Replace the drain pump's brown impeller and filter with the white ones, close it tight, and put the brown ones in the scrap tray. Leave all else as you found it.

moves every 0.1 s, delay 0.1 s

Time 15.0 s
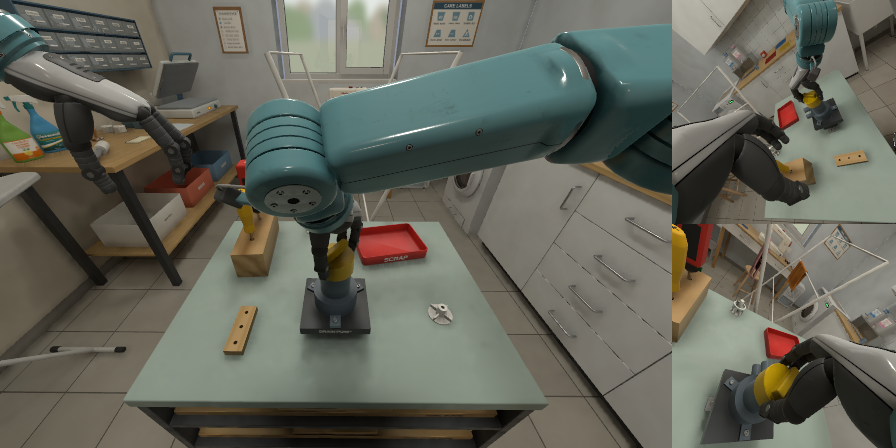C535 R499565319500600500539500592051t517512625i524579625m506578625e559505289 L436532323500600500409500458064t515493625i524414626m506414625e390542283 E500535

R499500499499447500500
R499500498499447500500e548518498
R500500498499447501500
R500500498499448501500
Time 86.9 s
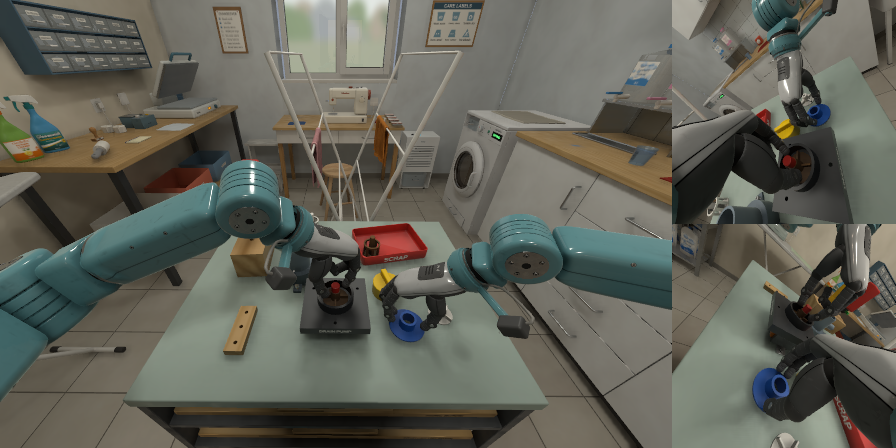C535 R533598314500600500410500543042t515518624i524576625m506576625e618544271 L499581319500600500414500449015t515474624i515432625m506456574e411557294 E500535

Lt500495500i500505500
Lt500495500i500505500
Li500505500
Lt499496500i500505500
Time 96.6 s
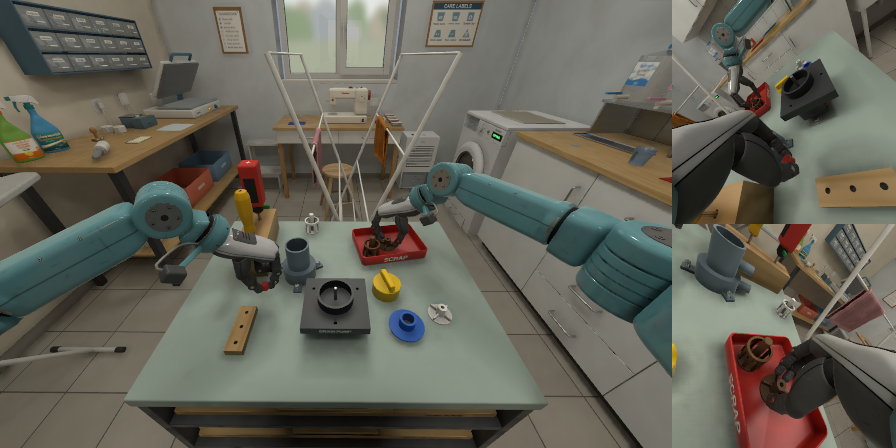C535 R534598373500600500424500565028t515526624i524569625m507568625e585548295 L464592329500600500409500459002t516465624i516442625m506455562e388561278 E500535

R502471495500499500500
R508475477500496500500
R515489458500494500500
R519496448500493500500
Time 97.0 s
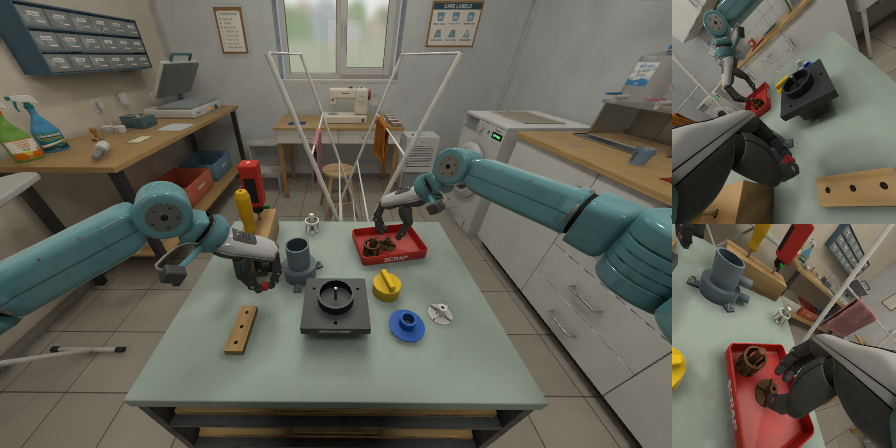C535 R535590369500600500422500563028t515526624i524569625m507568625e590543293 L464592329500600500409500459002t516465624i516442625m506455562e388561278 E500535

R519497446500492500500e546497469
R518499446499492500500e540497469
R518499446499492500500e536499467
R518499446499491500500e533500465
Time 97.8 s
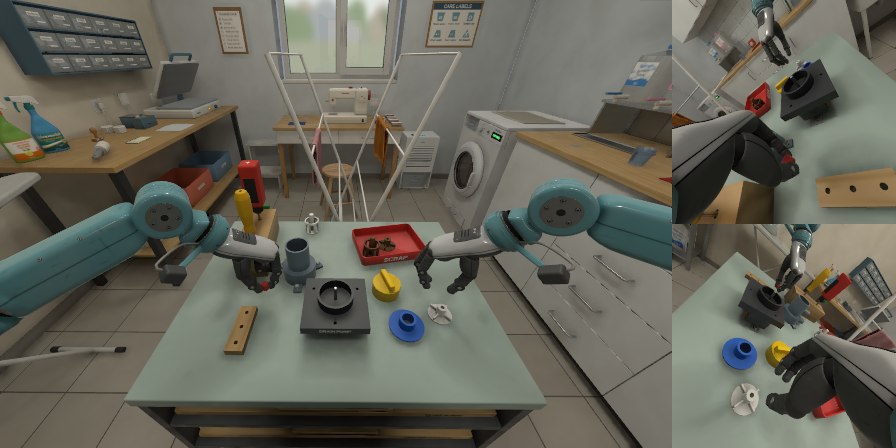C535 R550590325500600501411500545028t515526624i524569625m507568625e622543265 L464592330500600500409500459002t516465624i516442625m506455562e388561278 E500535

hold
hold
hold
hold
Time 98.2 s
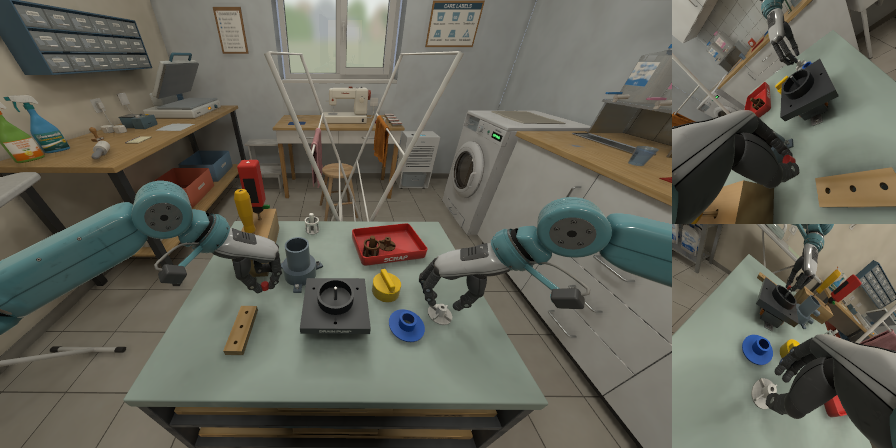C535 R551594321500600500410500543028t515526624i524569625m507568625e624544262 L464592329500600500409500459002t516465624i517442625m506455562e388561278 E500535

R500509500
R500517500t500503500i500498500m500498500
R500514500t500505500i500496500m500495500
Ri500496500
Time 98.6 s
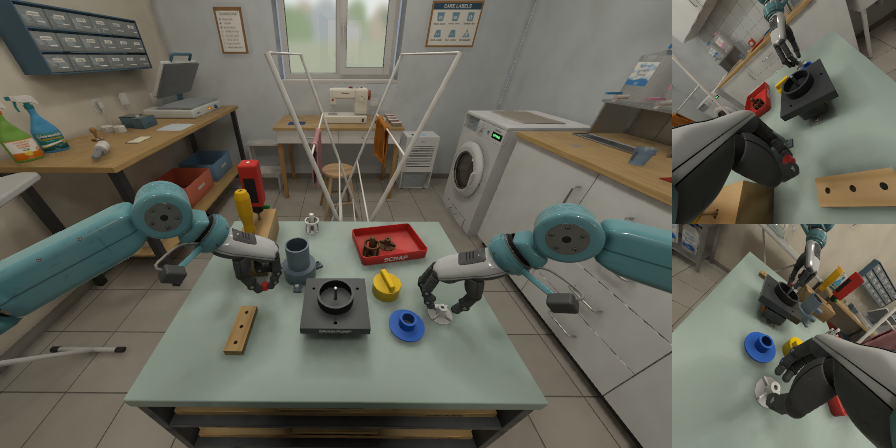C535 R551597321500600500410500543027t515526624i524568625m507568625e624545262 L464592329500600500409500459002t516465624i517442625m506455562e388561278 E500535

Rt500504500i500496500m500495500
Rt500503500i500496500m500495500
Rt500503500i500496500m500495500
Rt500503500i500495500m500495500
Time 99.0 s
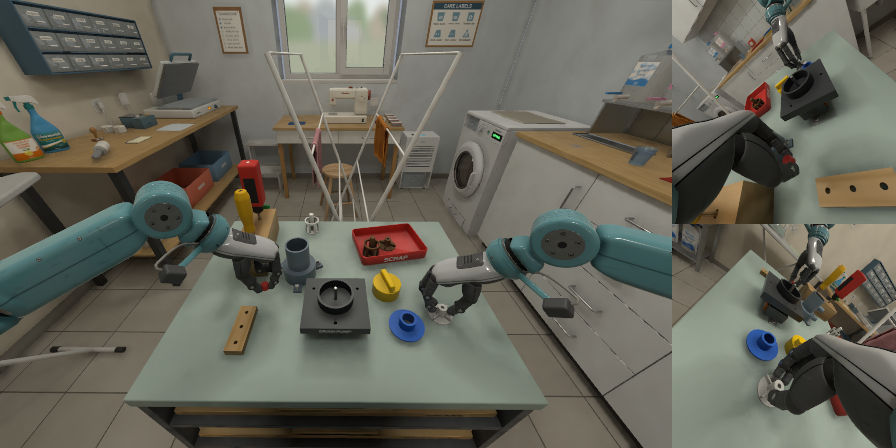C535 R551599321500600500410500543016t515531624i524563625m507562625e624546262 L464592329500600500409500459002t516465624i517442625m506455562e388561278 E500535

Rt500503500i500495500m500495500
Rt500499500i500495500m500500499
Ri500495500m500501499
Rt500501500i499498500m500499500
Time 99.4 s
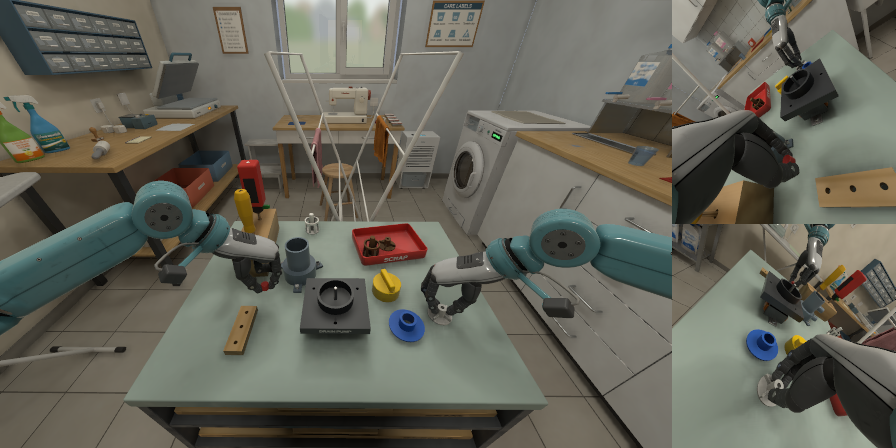C535 R551598321500600500410500543010t516532625i524558625m507558626e624546262 L464592329500600500409500459002t516465624i517442625m506455562e388561278 E500535

Rt500507498i499499499m500496499
Rt501510498i499499499m499495499
Rt501508498
Rt501508498i499497499
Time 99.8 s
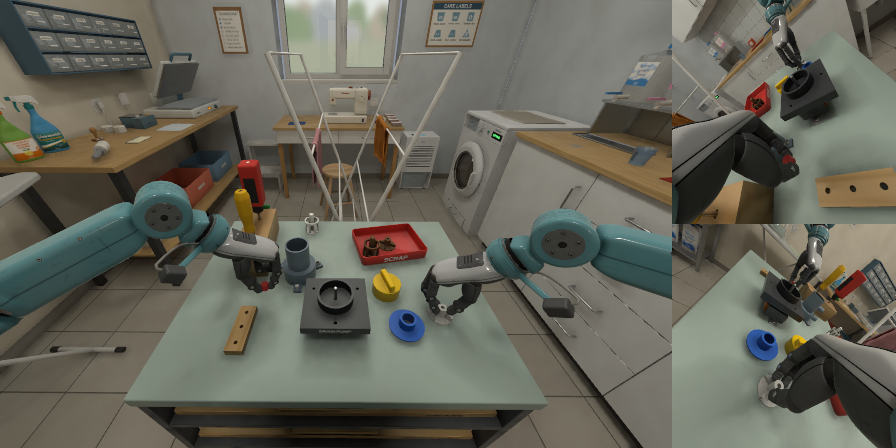C535 R551598321500600500410500543009t515533624i524557625m507558625e624546262 L464592329500600500409500459002t516465624i517442625m506455562e388561278 E500535

Rt500508497i499496498m500495498
hold
Rt500509498i499495499
Ri499495499m500495498
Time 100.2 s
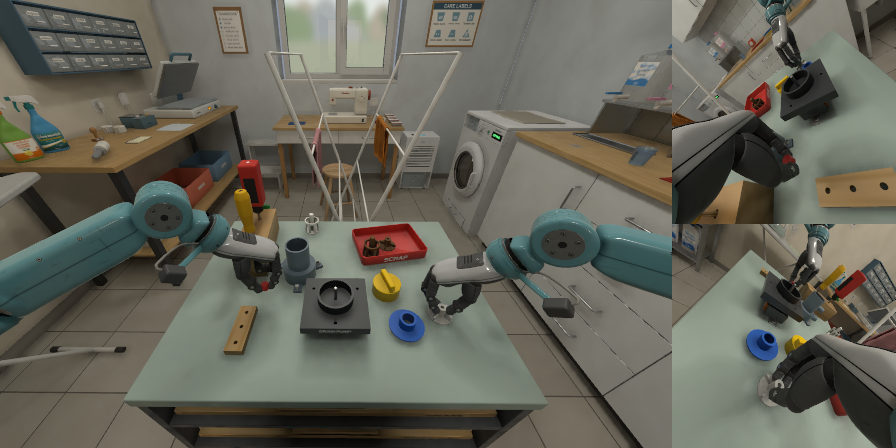C535 R551599321500600500410500543008t515534624i524557625m506557625e624546262 L464592329500600500409500459002t516465624i517442625m506455562e388561278 E500535

R499498500t501510498
R497483500t501510497
R492467500
R479464499t501511497
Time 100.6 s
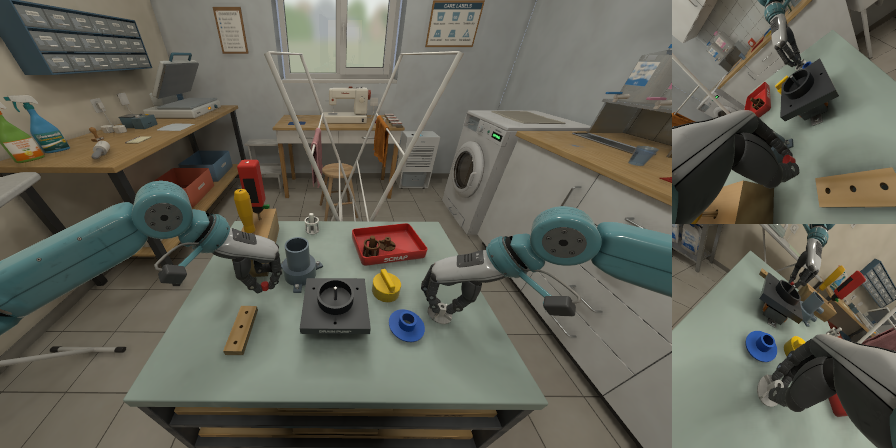C535 R550596321500600500410500543008t515534624i524557625m506557625e624545263 L464592329500600500409500459002t516465624i517442625m506455562e388561278 E500535

R465471498i499495498m500494498e485486522
R456478498m500494497e480487527
R453480498e477487528
R453480498500500501500e473486528
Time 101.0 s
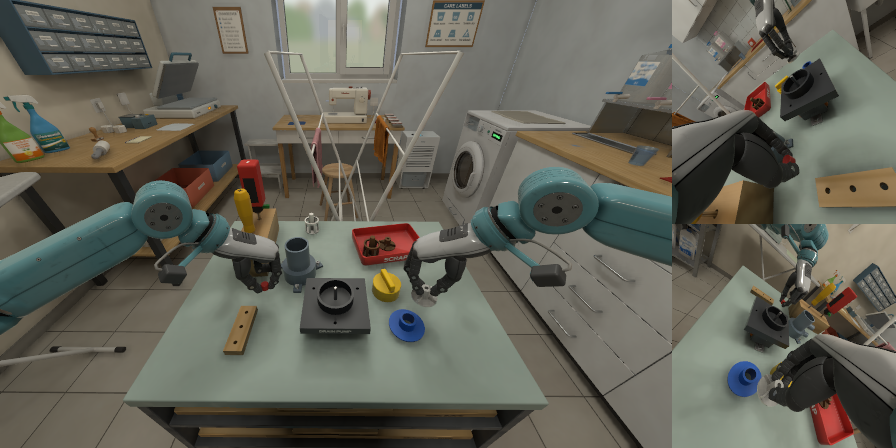C535 R537583320501600500410501543008t515534624i524557625m507557626e618540271 L464592329500600500409500459002t516465624i517442625m506455562e388561278 E500535

R454481498t500512496
R454482498
R454482498i499494498m499493497
R454482498t501512496
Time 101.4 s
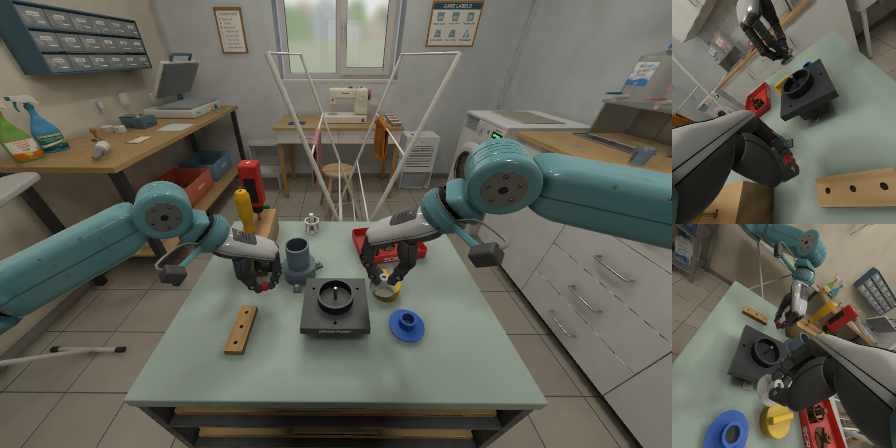C535 R517575320500600500410500543007t515534624i524557625m507557625e605534283 L464592329500600500409500459002t516465624i517442625m506455562e388561278 E500535

R456485499e463485519
R470501499
R486516499
R496516499
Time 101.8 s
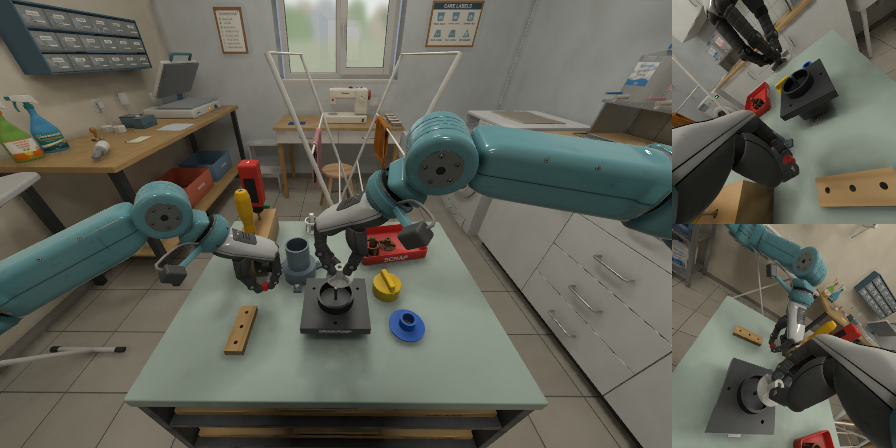C535 R500570319500600500410500543007t515534624i524556625m506557625e592529291 L464592329500600500409500459002t516465624i517442625m506455562e388561278 E500535

hold
hold
hold
hold
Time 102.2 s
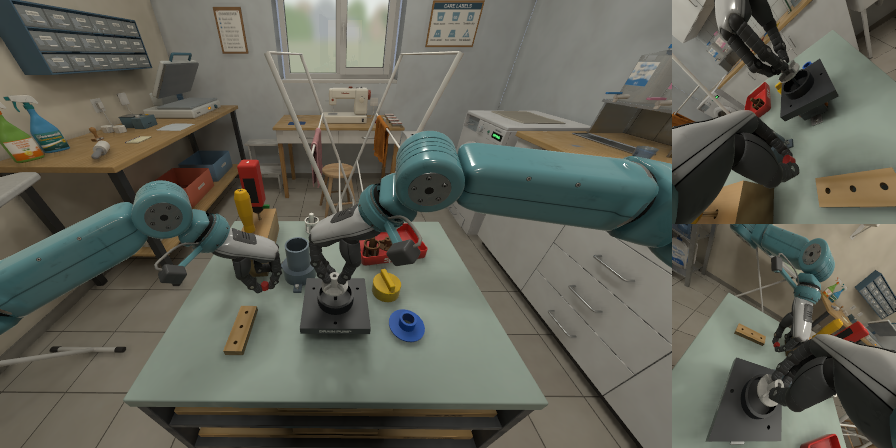C535 R499574319500600500410500543007t515534624i524556625m506557625e591531291 L464592329500600500409500459002t516465624i517442625m506455562e388561278 E500535

R501503501
R502505501501500501500
R502507501
R501507500
R500505500
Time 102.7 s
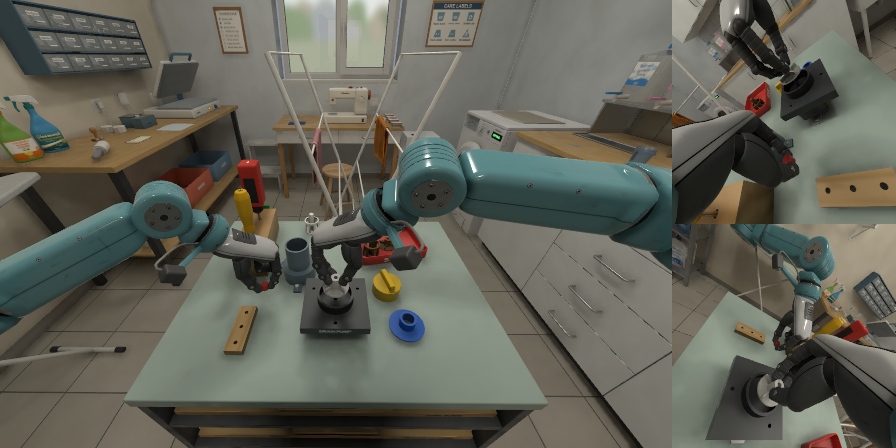C535 R499576319499600501410499543007t515534624i524556625m506557625e592532291 L464592329500600500409500459002t516465624i517442625m506455562e388561278 E500535

hold
hold
hold
hold
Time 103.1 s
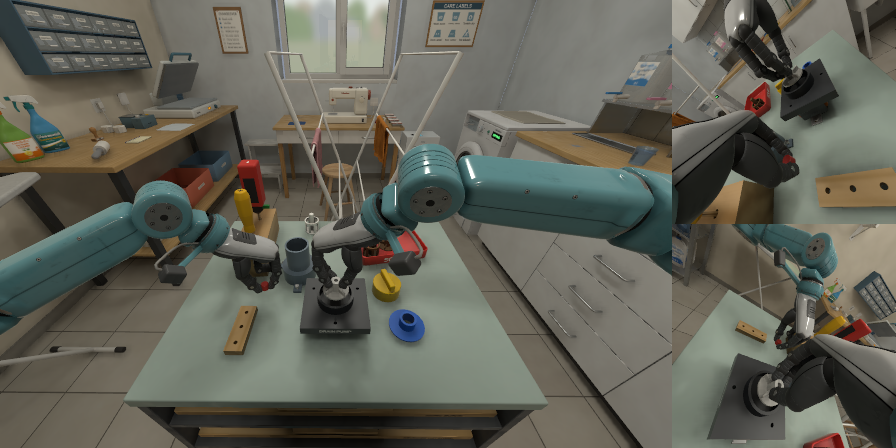C535 R499577319499600501410499543007t515534624i524556625m506557625e592533291 L464592329500600500409500459002t516465624i517442625m506455562e388561278 E500535

R500507500
R500515500
R500517500
R500513500t501509497i499495498m500495497
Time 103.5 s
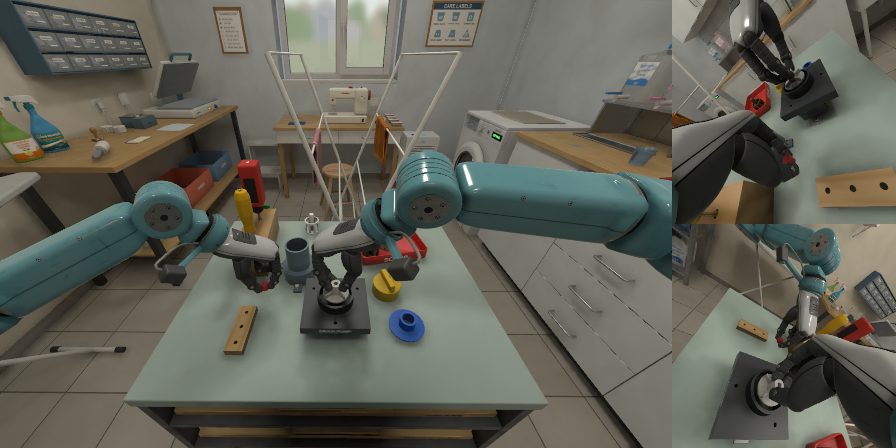C535 R499580319499600501410499543007t515534624i524556625m506557625e592535291 L464592329500600500409500459002t516465624i517442625m506455562e388561278 E500535

R500507500t500503499i500498499m500498499
Rt500499500i500501500m500501500
Rt500499500i500502500m500502500
R500501500t500499500i500502500m500502500 Lt501485495i501514495
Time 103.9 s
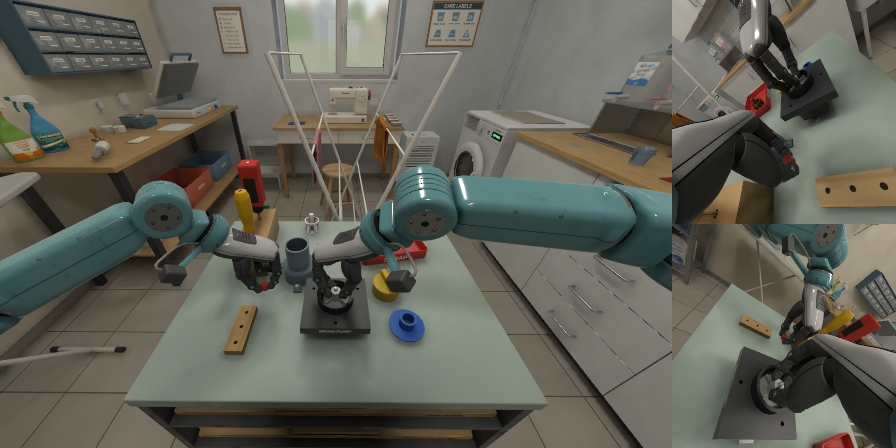C535 R499584319499600501410499543010t515533624i525557625m506558625e592537292 L464592329500600500409500459002t516465624i517442625m506455562e388561278 E500535

Rt500498500i500503500m500502500
Rt500494500i500507500m500507500
Rt500492500i499509500m500509500
Rt500495500
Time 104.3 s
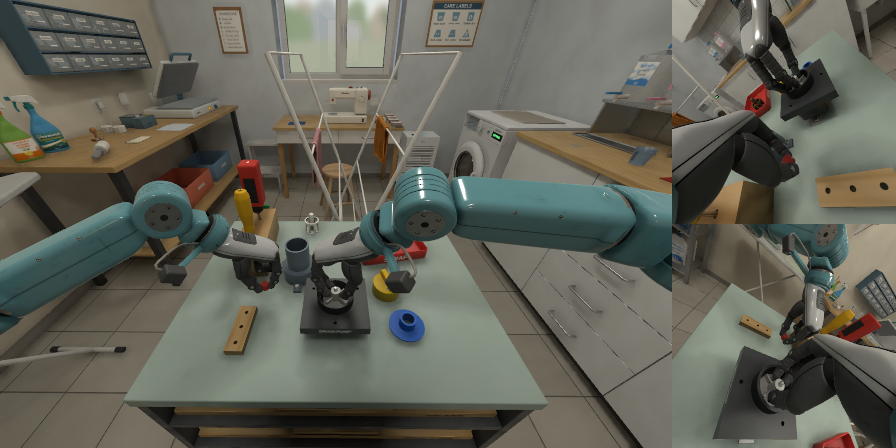C535 R499584319499600501410499543019t515529624i525563625m506563625e592537292 L464592329500600500409500459002t516465624i516442625m506455562e388561278 E500535

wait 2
Rt500497500m500503501
hold
Rt500497501m500503501
Rm500504501
Rt500496501i500501500
hold
R501498500t500493500i501504500m501507501
R502486501t500486500i501510501m501513501
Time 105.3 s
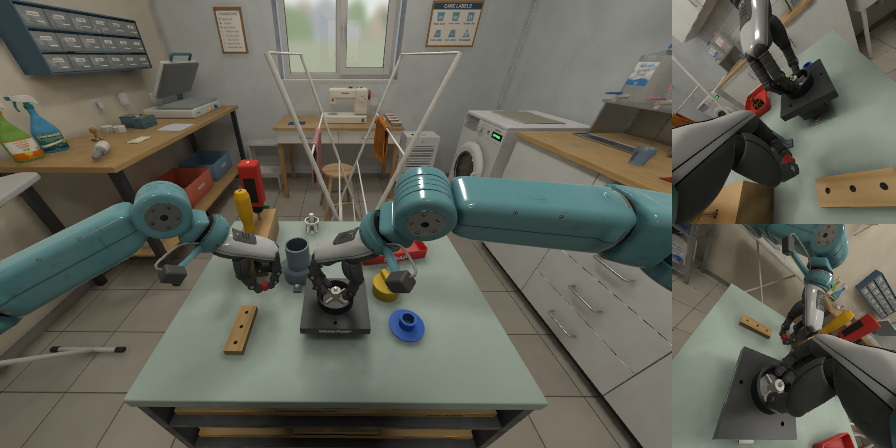C535 R499584319499600501410498543025t515527624i523568625m506567625e592537292 L464592329500600500409500459002t516465624i516442625m506455562e388561278 E500535

R507473502t500485501m500514501e504484496
R522471504t500492500i500504500m500505500
R537475507t500501500m499498500 L503498499
R545478509 L517491495
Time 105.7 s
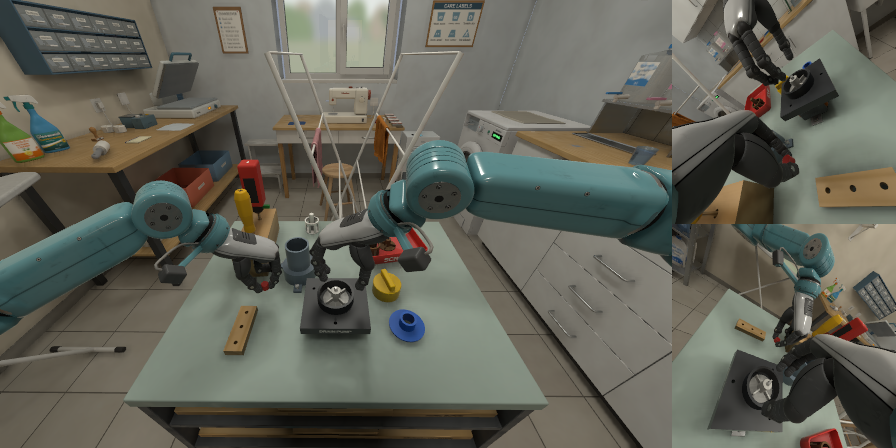C535 R504575320499600501410499543049t515514625i524577626m507580626e596532289 L464592329500600500409500459002t516465624i516442625m506455562e388561278 E500535

R545479509499500499500t500503500 L532482491
R545480509t500502500 L539478489
R545480509e523497480 L540477489
R546480509e521497480 L540477489
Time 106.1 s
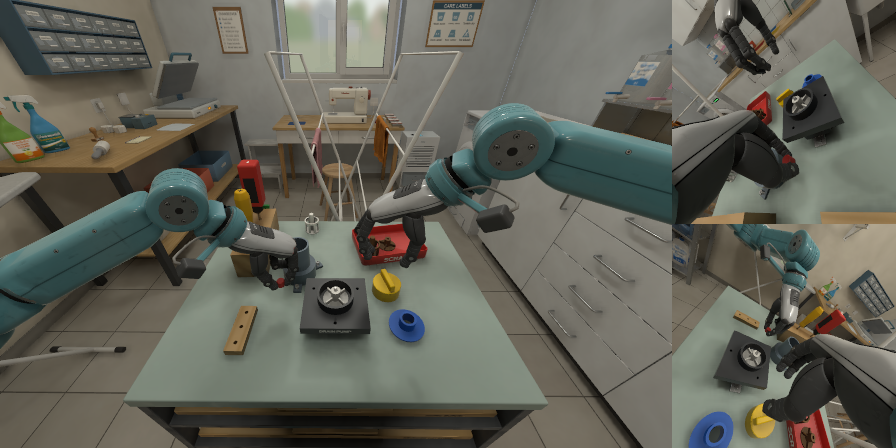C535 R523566324499600501410499543044t515517625i524576625m506576626e607532281 L475586326500600500409500459002t516465624i516442625m506455562e394560283 E500535

R546480509e517496482 L540478488
R545480509 L540479489
R542481508 L537482490
R526488505 L525499493
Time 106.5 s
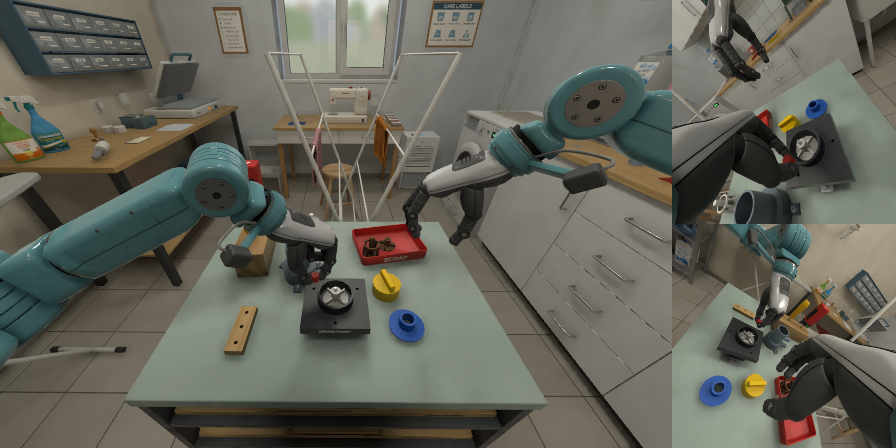C535 R542557328499600500410499543043t515518625i524576625m506576626e615531273 L492576321500600500409500459002t516465624i516442625m506455562e406555292 E500535

R509496502 L511515497
L502516499
hold
hold
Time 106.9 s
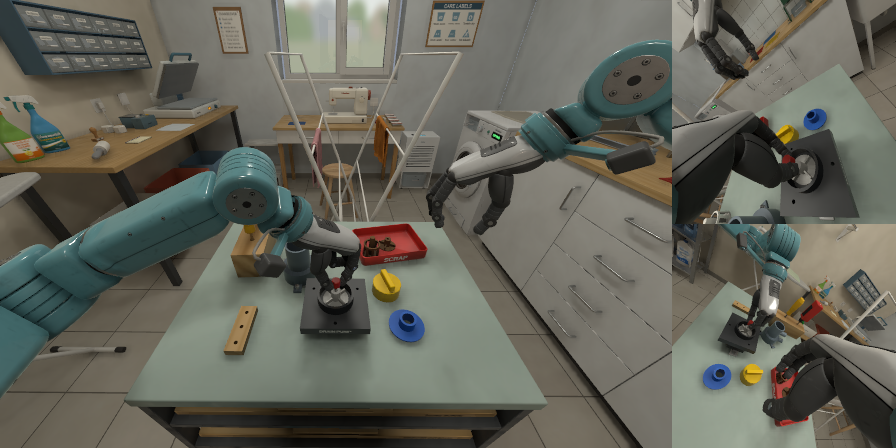C535 R549554329500600500410500543043t515518625i524576625m506576626e617531271 L499579319500600500409500459002t516465624i516442625m506455562e412556294 E500535

hold
L499500500
hold
hold
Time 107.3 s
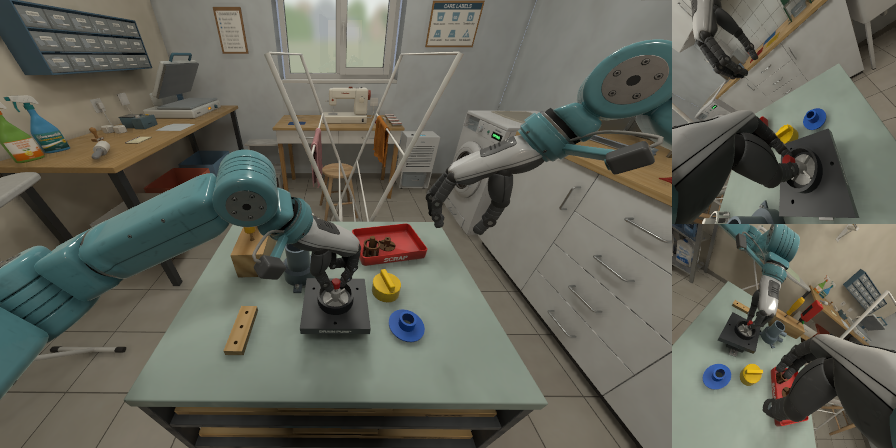C535 R549554329500600500410500543043t515518625i524576625m506576626e617531271 L499579319500600500409500459002t516465624i516442625m506455562e411556294 E500535

hold
L500502501
L500504501
L500505501
L499505500
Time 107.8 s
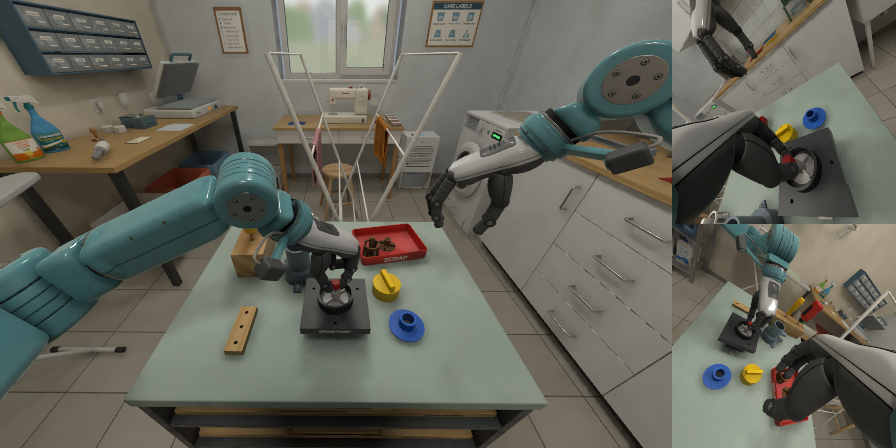C535 R549554329500600500410500543043t515518625i524576625m506576626e617531271 L499580319500600500409500459002t516465624i516442625m506455562e411557294 E500535

Lt500485495
L500501500
hold
hold
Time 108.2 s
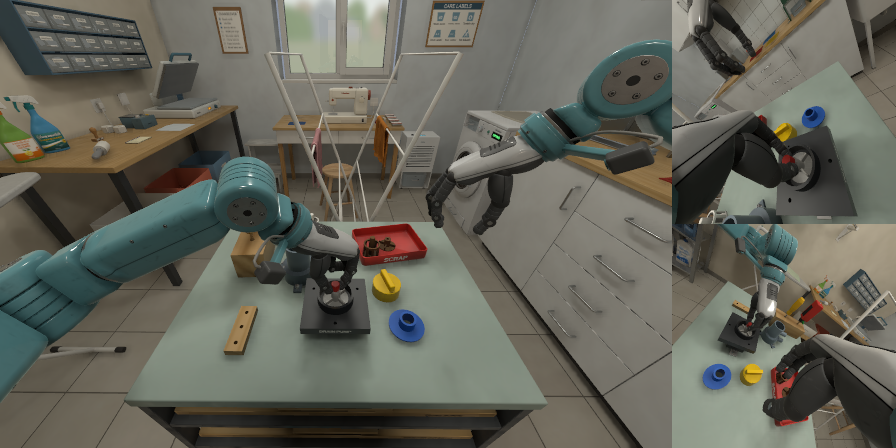C535 R549554329500600500410500543043t515518625i524576625m506576626e617531271 L499581319500600500409500459002t515465624i516442625m506455562e411557294 E500535

hold
L500502500
L500503500t501489497i502512496
Lt500496499i501504499
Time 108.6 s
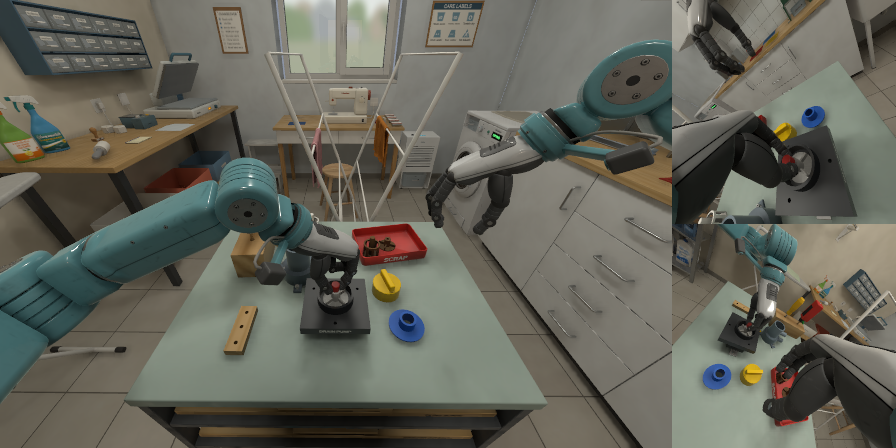C535 R549554329500600500410500543043t515518625i524576625m506576626e617531271 L499582319500600500409500459002t515465624i516442625m506455562e411558294 E500535

Lt500501500i500499500
Lt500501500i500499500
Lt500502500i499498500
Lt500502500i499498500
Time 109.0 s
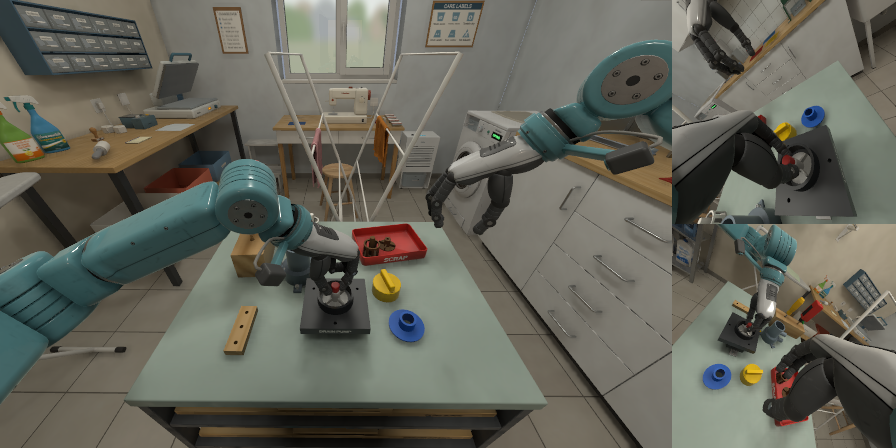C535 R549554329500600500410500543043t515518625i524576625m506576626e617531271 L499582319500600500409500459005t515467624i516440626m506455562e411558294 E500535

Lt500506500i499494500m500500502
Lt501506500i500493500
Lm500501507
Lm500503506
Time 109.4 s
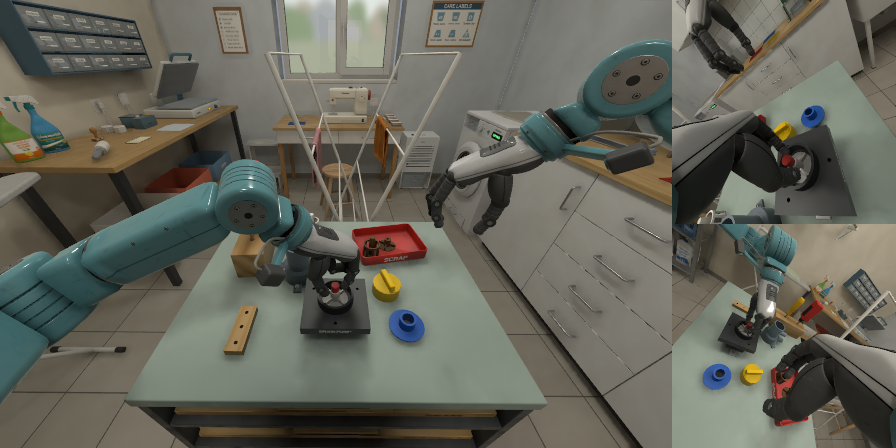C535 R549554329500600500410500543043t515518625i524576625m506576626e617531271 L499582319500600500409500459013t515472624i515434626m506455564e411558294 E500535

Lt500501500m500501507
Lm500500505
L500498500
L500488500
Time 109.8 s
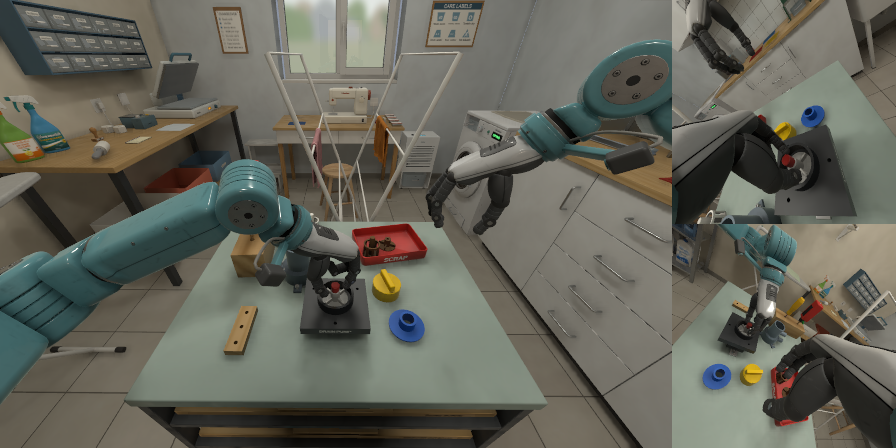C535 R549554329500600500410500543043t515518625i524576625m506576626e617531271 L499582319500600500409500459014t515474624i515432626m506457572e411558294 E500535

L498479499m500500501e499485503
L491482495
L484491491
L488497493
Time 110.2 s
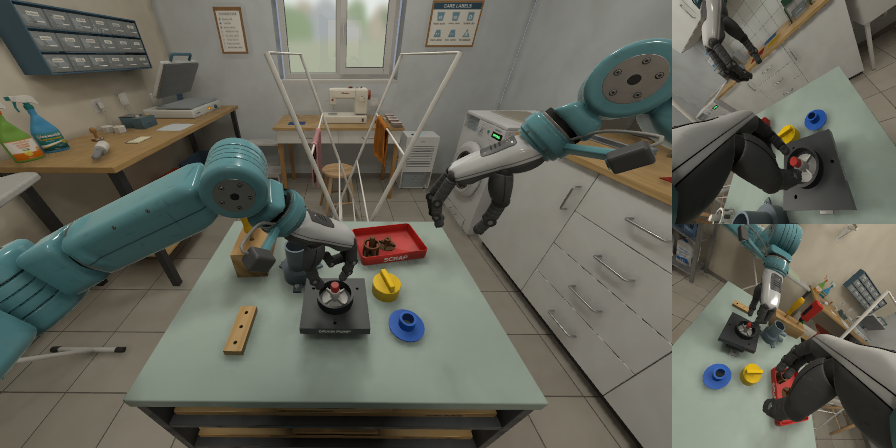C535 R549554329500600500410500543043t515518625i524576625m506576626e617531271 L496575318500600500409500459015t515474624i515432626m506457574e409553294 E500535

hold
L500500500
hold
hold
hold
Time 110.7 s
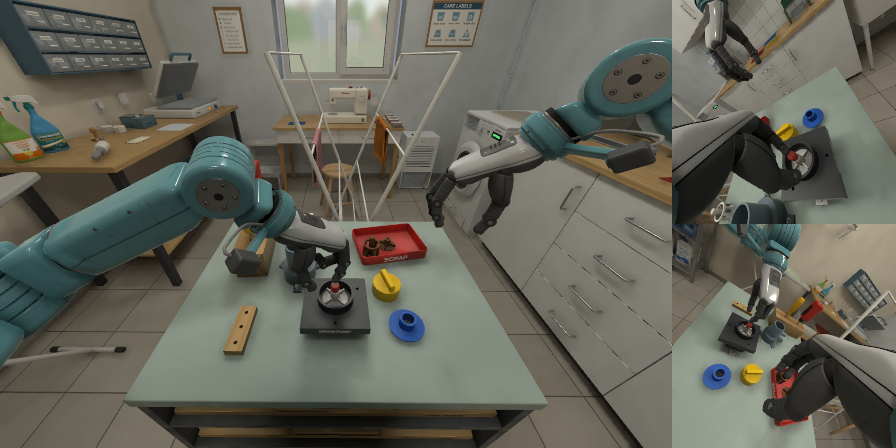C535 R549554329500600500410500543043t515518625i524576625m506576626e617531271 L494575317500600500409500459015t515474624i515432626m506457574e407553293 E500535

hold
L500504501
L499508502
L499509502
L499509501
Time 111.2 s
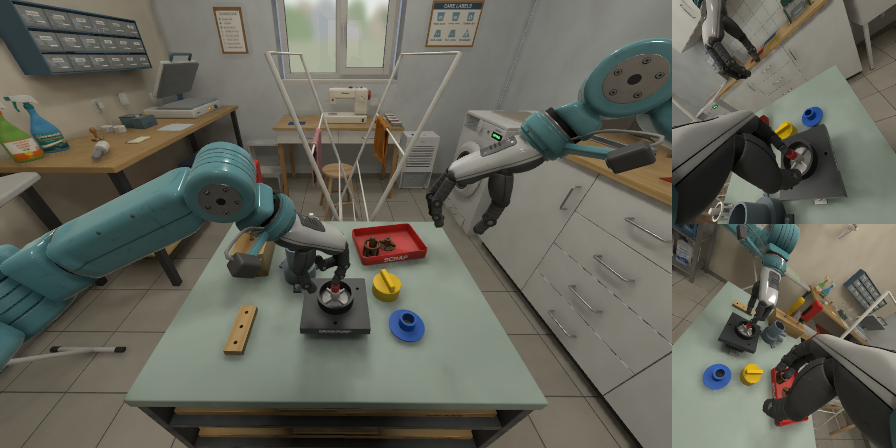C535 R549554329500600500410500543043t515518625i524576625m506576626e617531271 L494577317500600500409500459014t515474624i515432626m506457574e406554292 E500535

L499510500
L498513500
L497516501i499500500
L496518500
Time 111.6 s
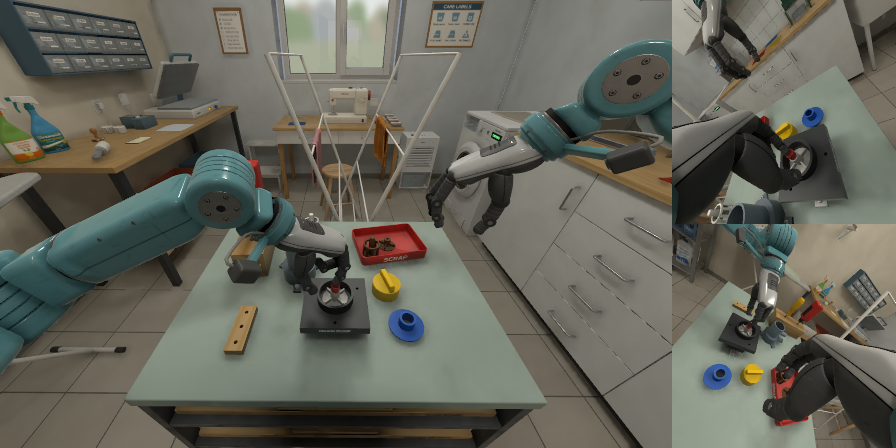C535 R549554329500600500410500543043t515518625i524576625m506576626e617531271 L494578318502600502409503459014t515474624i516433625m506457574e406556292 E500535

L496519500
L496518501i499499501
hold
L496518501i499498501
hold
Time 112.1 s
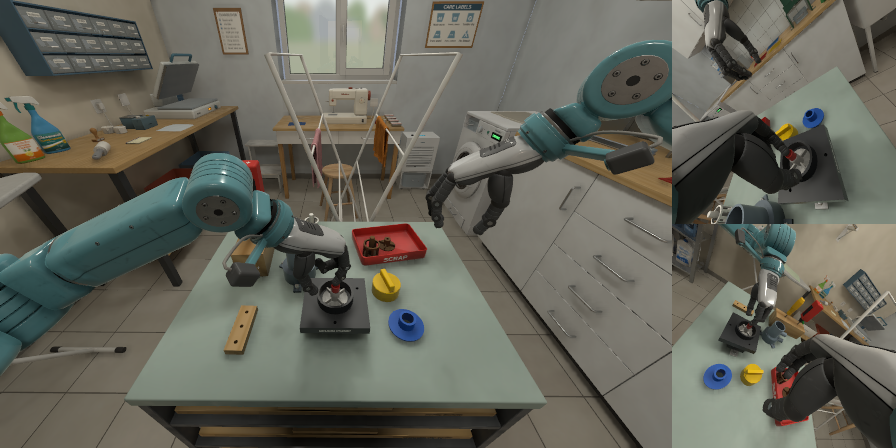C535 R549554329500600500410500543043t515518625i524576625m506576626e617531272 L495578318504600502409505459014t515474624i515433624m506457574e405557292 E500535

hold
L497510501i500497502
L497502501
L498493501
L500486501
L501487500i500501499
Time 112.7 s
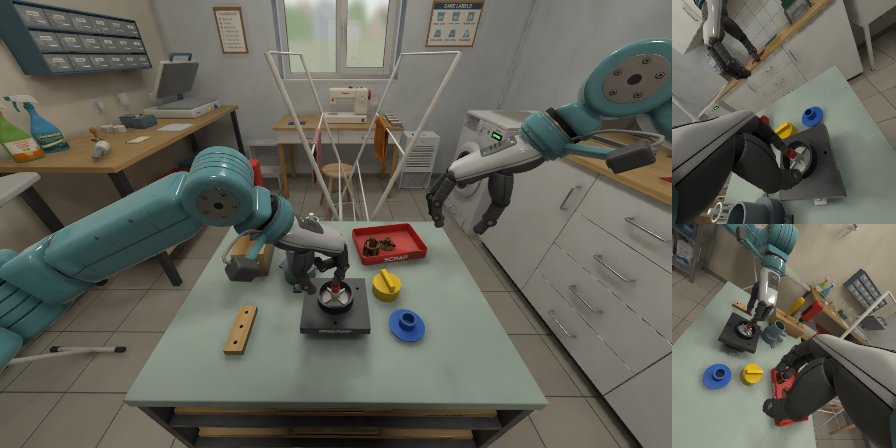C535 R549554329500600500410500543043t515518625i524576625m506576626e617531271 L494576317501600501409501459015t515474624i515431626m506457574e406555292 E500535

L501494499i500502499
L500499500
hold
hold
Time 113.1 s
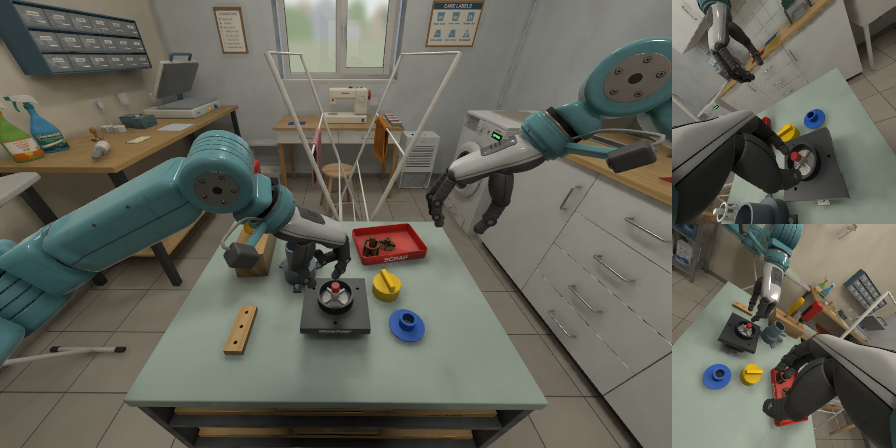C535 R549554329500600500410500543043t515518625i524576625m506576626e617531271 L494573317500600500409500459014t515474624i515432626m506457574e407553293 E500535

hold
Lt500502500i500498500m500500501
Lt500509502i501489502m499499512
Lt500522502i501477502m498487534
Lt500532499i504470499m497459546
Lt500529497i508474497m499446538
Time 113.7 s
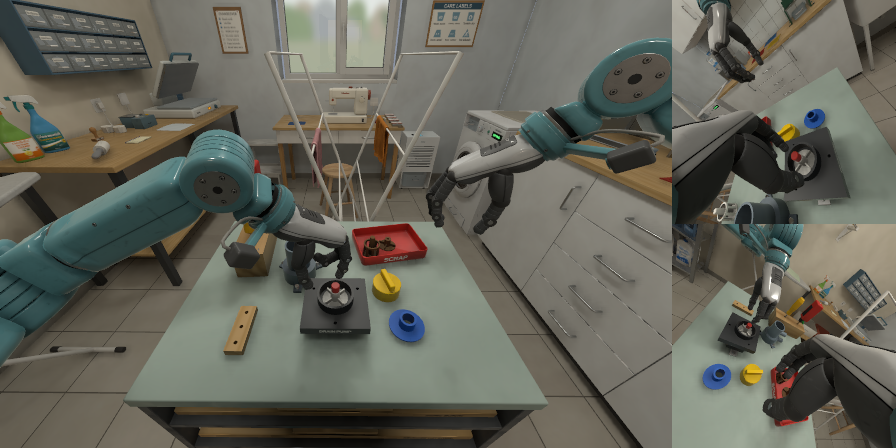C535 R549554329500600500410500543043t515518625i524576625m506576626e617531271 L494573317500600500409500459030t515483626i516420628m506456589e407553293 E500535

Li507485497m502451517
Lm503472502
Lm502488499
hold
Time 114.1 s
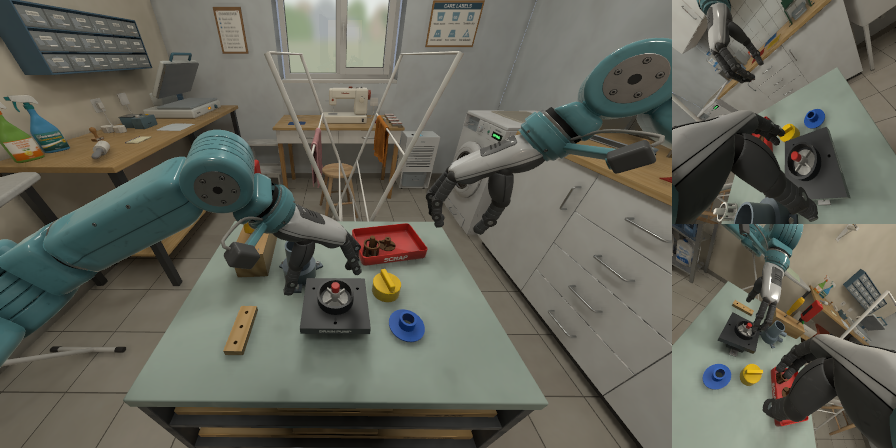C535 R549554329500600500410500543043t515518625i524576625m506576626e617531271 L494573317500600500409500459096t515512623i523394624m506398626e407553293 E500535

R494510495 L493495509500495500500t500491501i500505501m500506500
R483528486 L482486525500487500500t500489501i500511501m500511500
R476541479 L474479536501480500500t500487501i500512501m500511500
R473545476e503511498 L472477540501478499500t500488500i500511500m500512500
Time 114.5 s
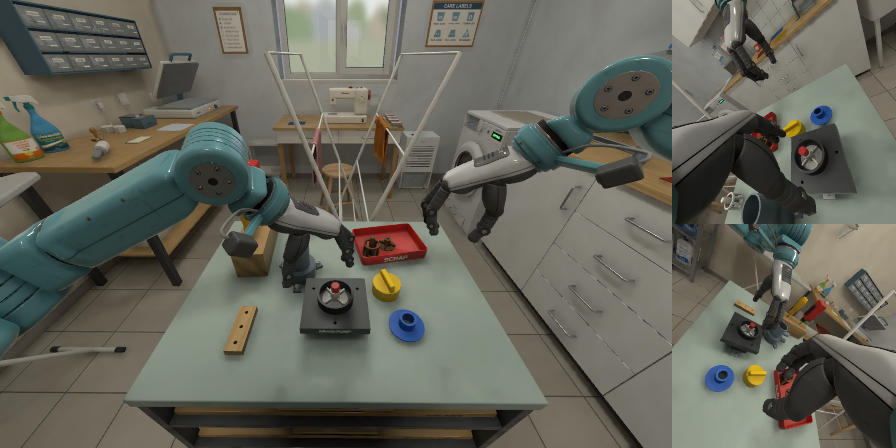C535 R546559326500600500410500543043t515518625i524576625m506576626e617533271 L491570322500600500413500451089t515505624i524401626m506400625e406551292 E500535

R474545477e501510500 L472477540501478499500t500495500i500509500m500505500
R476545479 L471477540501478500500t500495500i500503500m500505500
R482546484 L471477540502478500500t500498500i500499500m500501500
R491546491 L472477540502479500500t500490500i500501500m500504500
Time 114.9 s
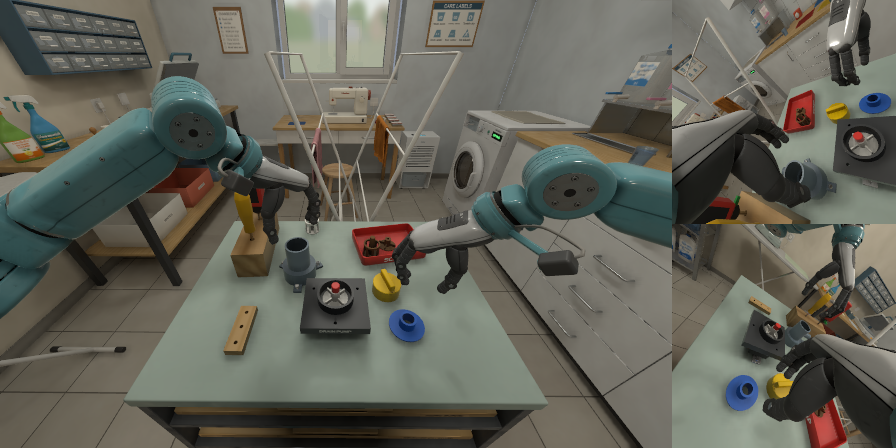C535 R535579317500600500410500543043t515518625i524576625m506576626e618538271 L479561339501600501433501425069t515495624i524412626m506410625e404545292 E500535

R497535497 L473478540502479500500t500499500i500501500m500502500
R499517499 L473478540502478500500t500495500i500502500m500503500e508479503
L472477539501478500500t500503500m500501500
L472477539501479500500t500503500
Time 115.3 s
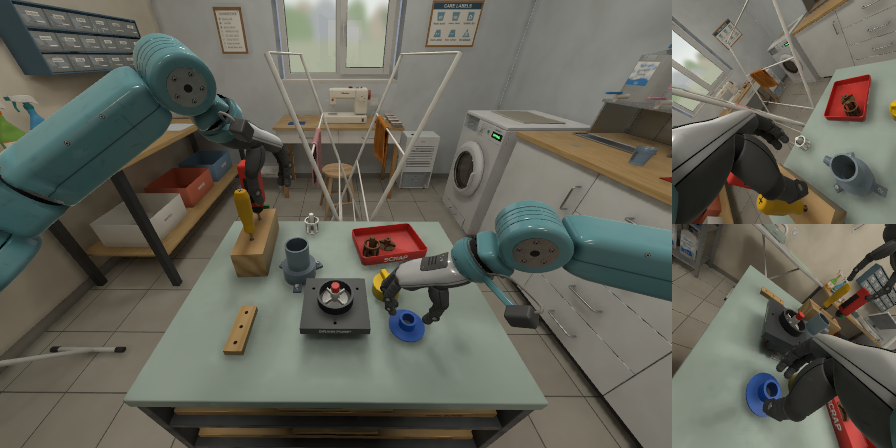C535 R532593314500600500410500543043t515518625i524576625m506576626e618544271 L467551357501600503460503408062t515490625i524412626m506413626e406537293 E500535

L472477540502479500500
L472477541502478500500
L476488535502481500500
L483506525502486501500
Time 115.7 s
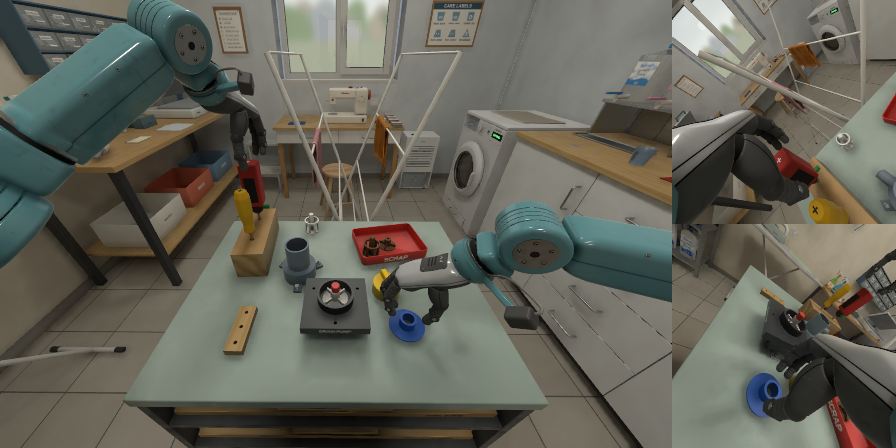C535 R532593314500600500410500543043t515518625i524576625m506576626e618544271 L454541374500600504492504400064t515492625i524413626m506414626e415528295 E500535

L490515515501492501500
L496510506
hold
L501500500
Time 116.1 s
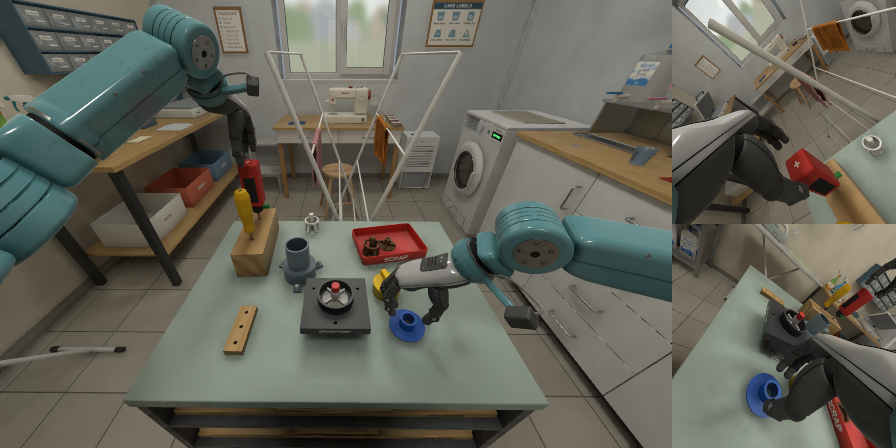C535 R532593314500600500410500543043t515518625i524576625m506576626e618544271 L449543381499600505505505400064t515493625i524413626m506414626e419527296 E500535

hold
hold
hold
hold
R501510501
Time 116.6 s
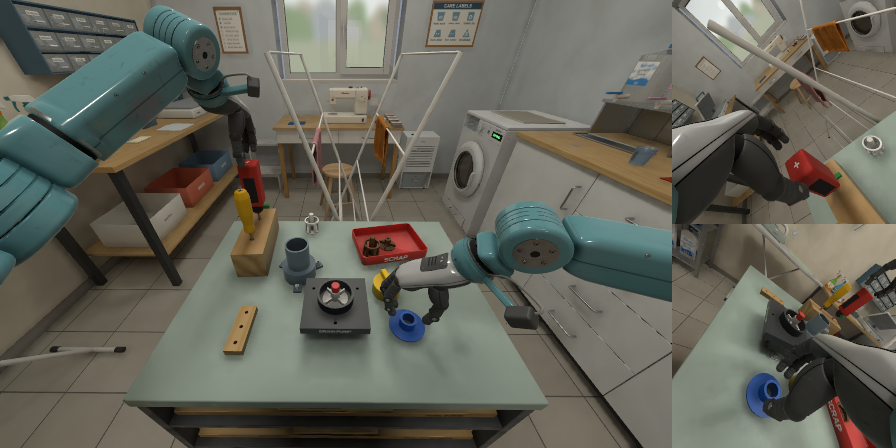C535 R532593314500600500410500543043t515518625i524576625m506576626e618544271 L450543381499600505505505400064t515493625i524413626m506414626e419527296 E500535

R501519501t500503500i500497500m500496500
R501515501t500505500i500495500m500494500
R500506500t500505500m500494500
Rt500505500i500495500m500494500
